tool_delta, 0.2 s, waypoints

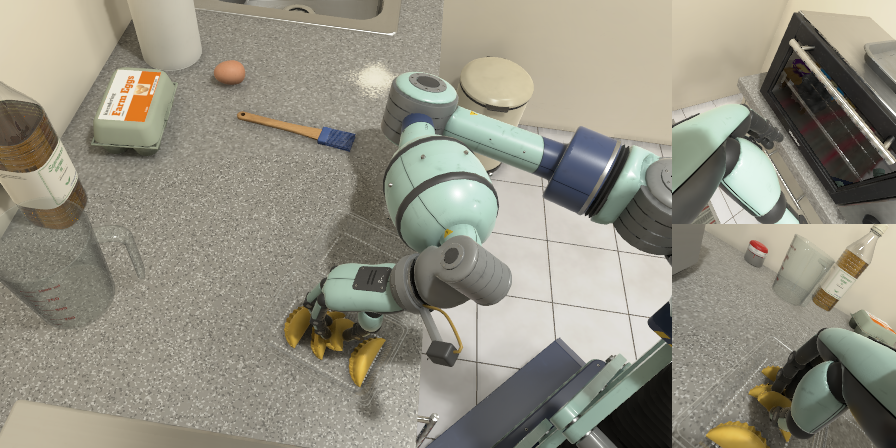R 37 665 302, -12 99 -3, -94 -10 33, 14, tips 15 34 123, 24 60 125, 7 65 124, -10 41 61. L 234 490 -140, -48 58 66, 55 -39 74, 96, tips 15 12 123, 21 -106 124, 4 -106 125, -13 -107 122. Camera 1613, 4 82 57, 100 -5 0

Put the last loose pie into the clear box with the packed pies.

R502501502497490503499t500501500i500500500m500501500r500500500 L500500500500500500500
